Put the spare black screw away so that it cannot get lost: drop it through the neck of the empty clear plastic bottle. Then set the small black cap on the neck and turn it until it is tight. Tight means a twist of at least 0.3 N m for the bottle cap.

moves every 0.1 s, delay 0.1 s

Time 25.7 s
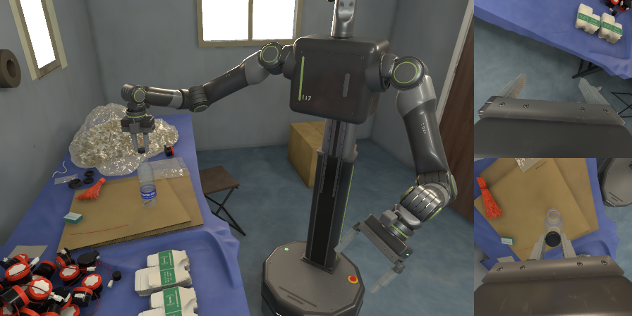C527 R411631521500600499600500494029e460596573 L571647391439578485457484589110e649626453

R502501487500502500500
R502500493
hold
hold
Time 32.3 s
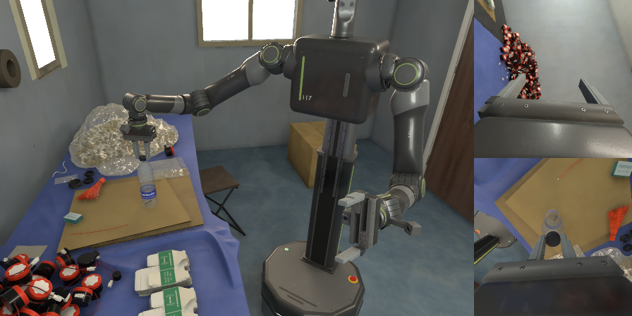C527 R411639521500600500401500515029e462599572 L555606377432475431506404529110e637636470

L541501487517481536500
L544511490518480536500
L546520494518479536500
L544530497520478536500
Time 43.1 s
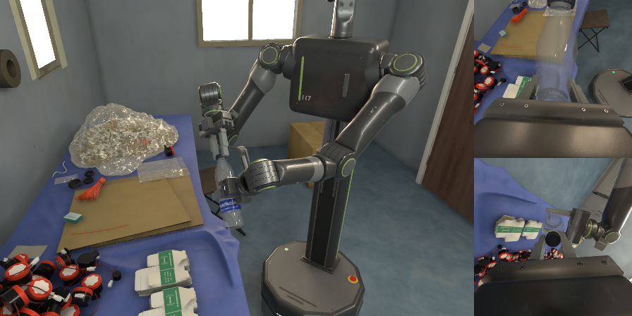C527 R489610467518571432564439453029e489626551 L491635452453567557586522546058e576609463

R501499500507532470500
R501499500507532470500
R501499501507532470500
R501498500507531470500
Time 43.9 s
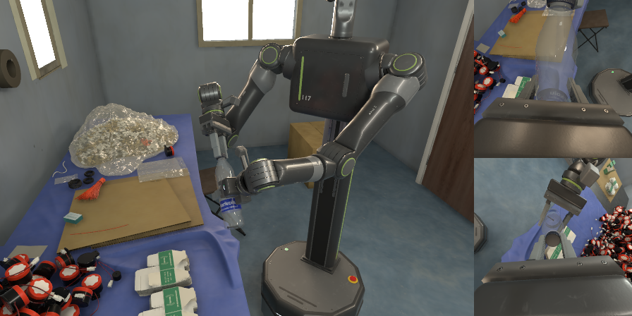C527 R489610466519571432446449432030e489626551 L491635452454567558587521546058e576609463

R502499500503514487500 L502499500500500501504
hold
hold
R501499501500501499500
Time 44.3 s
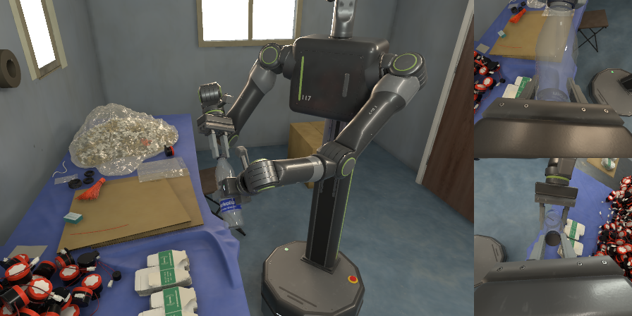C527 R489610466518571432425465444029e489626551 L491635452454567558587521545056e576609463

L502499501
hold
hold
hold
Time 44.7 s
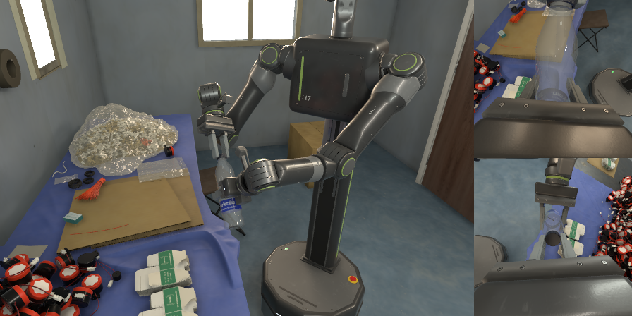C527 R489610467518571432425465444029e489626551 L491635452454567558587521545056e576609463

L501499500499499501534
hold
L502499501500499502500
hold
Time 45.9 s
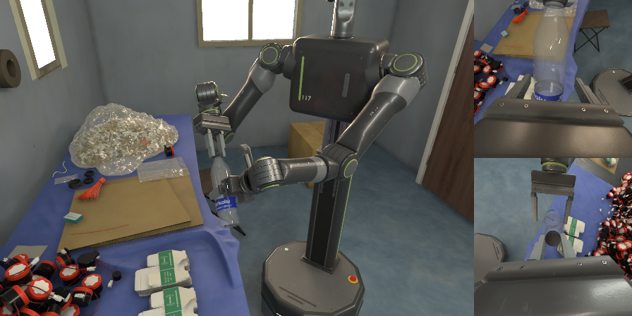C527 R485610469517572433424467444029e486624554 L494631449452567557586522546090e577610462

R461505529510500502500 L521471477
R459507531512500503500 L521472478
R459508532514500504500 L518477481500501500510
R459508532516500505500 L513483486
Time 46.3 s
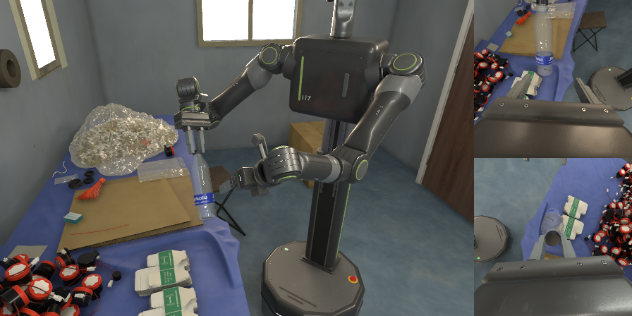C527 R466613482515583446426473439029e472612568 L502620439452567557586522546090e581607454

R459508532516500505500 L508490492
R458509532516500505500
R459510532517501505500 L502499501
R459510532517501505500
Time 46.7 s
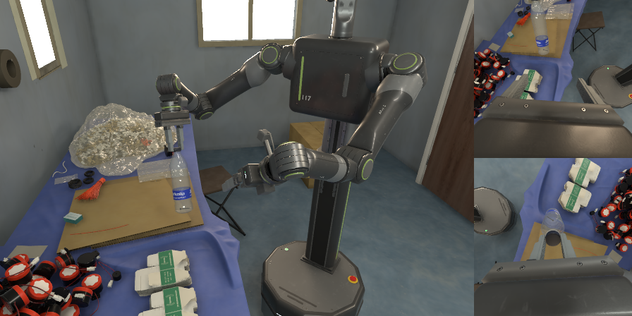C527 R447618496509594468427484433029e465603573 L504616436452567557586522546100e583605449

R460511532516500505500
R460512532514500504500
R462514529512500504500
R466515527510500504500
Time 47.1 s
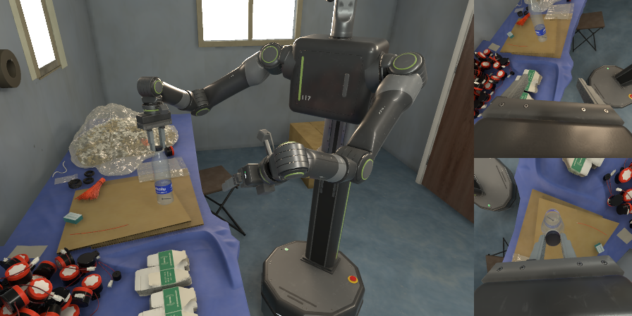C527 R428623510503599490428496431029e462599573 L504616436453567557586522546100e583605450

R471515523507500503500
R477515518504500502500
R484515512502500501500
R490515508501500501500
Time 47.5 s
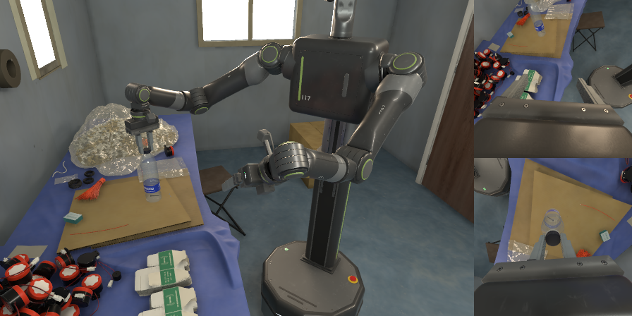C527 R415631519501600499428500431029e461597573 L504616436453567557586522546100e583605450

R493514506
R495513505
R497511503
R500509502
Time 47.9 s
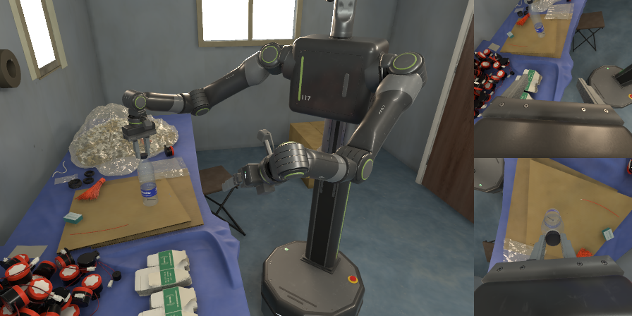C527 R411637522500600500428500431029e462598573 L504616436453567557586522546100e583605450

R502506501
hold
hold
hold
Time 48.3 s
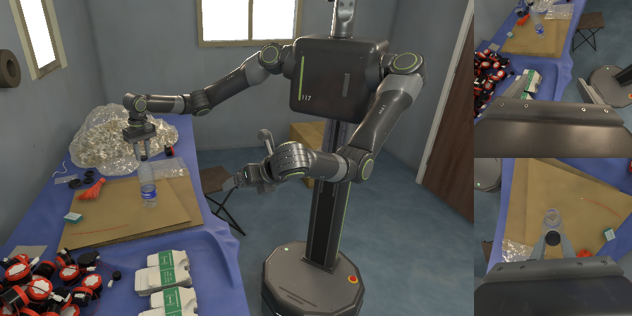C527 R411639522499600500428500431029e462599573 L505616436452567557586522546100e583605450

hold
hold
R502501500500500500526
hold
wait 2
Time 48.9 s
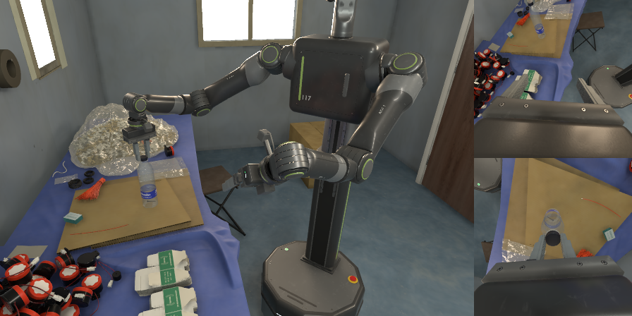C527 R411639522500600500428500431029e462599573 L504616436453567557586522546100e583605450

hold
hold
hold
hold
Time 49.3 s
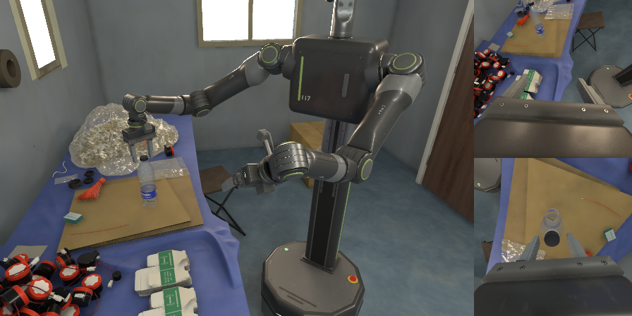C527 R411640522500600500428500431055e463600573 L504616436453567557586522546100e583605450

R502493500
R501485500
R504477501499500502500
R509473504498500506500
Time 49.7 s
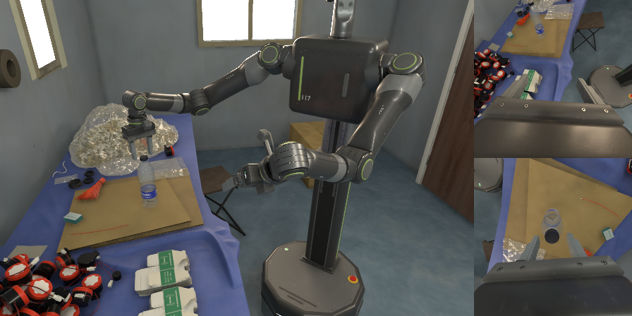C527 R411635522499600500428499431055e462598573 L504616436453567557586522546100e583605450

R514476506497500510500
R517482507495500514500
R519488507494500516500
R519491507494500516500
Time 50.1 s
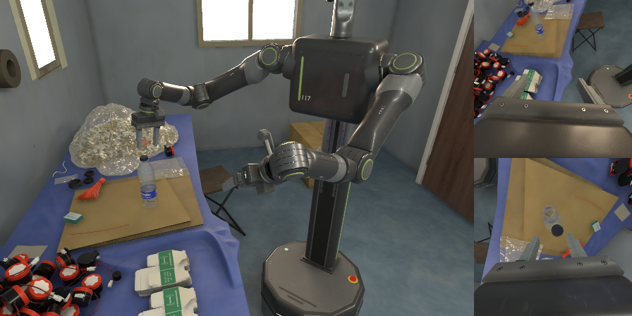C527 R417626524481598494430482431055e462596585 L504616436453567557586522546100e583605450

R519493507494500516500
R519495506494500515500
R519496506495500512500
R517497506497500509500
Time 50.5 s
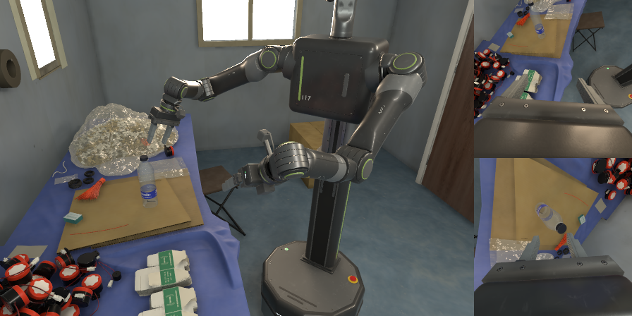C527 R425624527459590485436460434055e467593602 L504616436453567557586522546100e583605449

R512498504498500505500
hold
hold
hold
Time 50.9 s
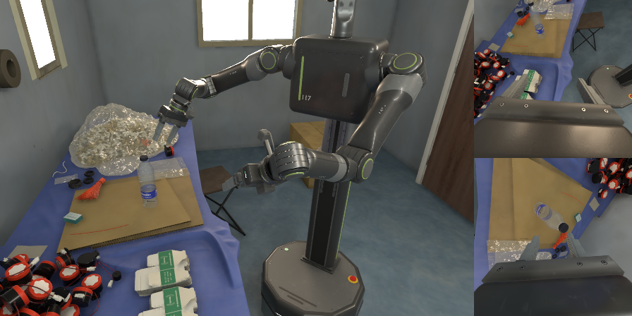C527 R429624528453587483439454435055e469592608 L504616436453567557586522546100e583605449

hold
R502498501500500501500
hold
hold
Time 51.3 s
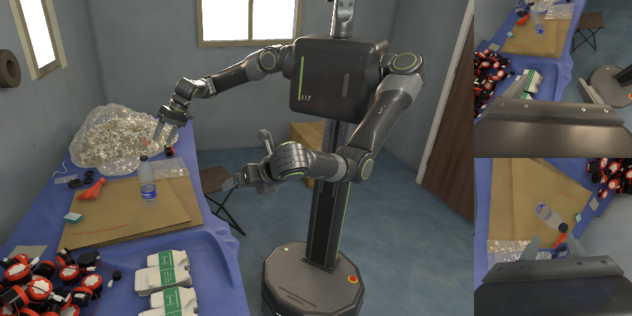C527 R429624528453586483439454435055e469592608 L504616436453567557586522546100e583605449

hold
hold
hold
hold
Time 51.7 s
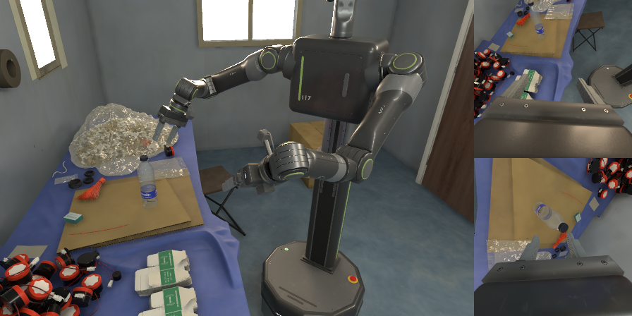C527 R429624528453586483439454435055e469592608 L504616436453567557586522546100e583605449

hold
hold
hold
hold
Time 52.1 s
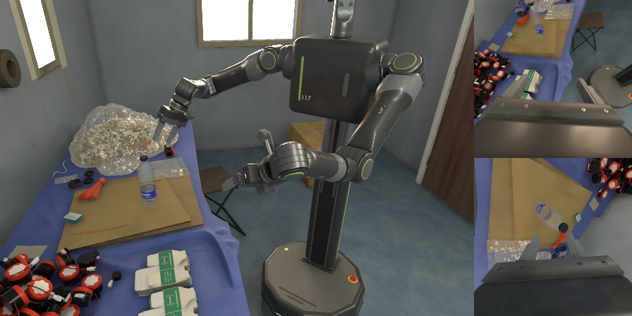C527 R429624528453586483439454435055e469592608 L504616436453567557586522546100e583605449

done
